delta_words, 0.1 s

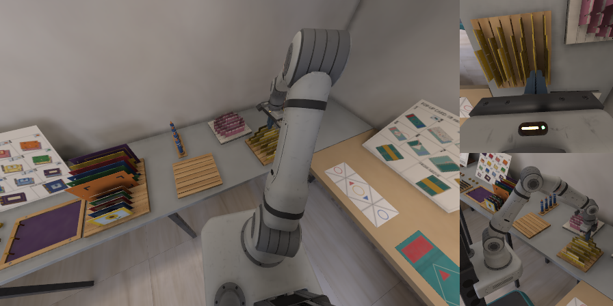R 214 570 619, 0 100 1, -46 0 89, 1. Camera 1482, 0 79 61, 100 0 0

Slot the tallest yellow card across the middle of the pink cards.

R up 43 close 1
